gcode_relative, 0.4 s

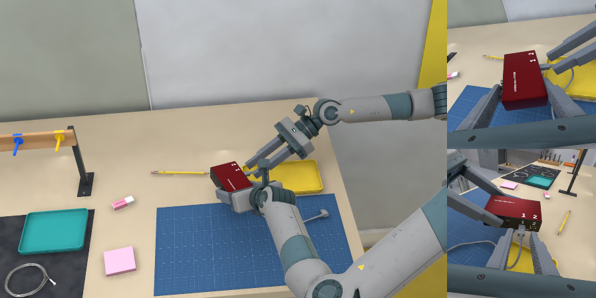R 685 359 74, 23 87 -43, 96 -27 -3, 34. L 652 454 78, 82 -18 -54, -27 -96 -9, 84. Camera -285 1189 1231, 61 -46 -65, -64 -77 -6

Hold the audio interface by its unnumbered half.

T1 G91 G1 X-10.7 Y-39.1 Z50.2
T2 G91 G1 X15.5 Y28.7 Z-3.5 A-1.5 B0.0 C4.7 S73.8
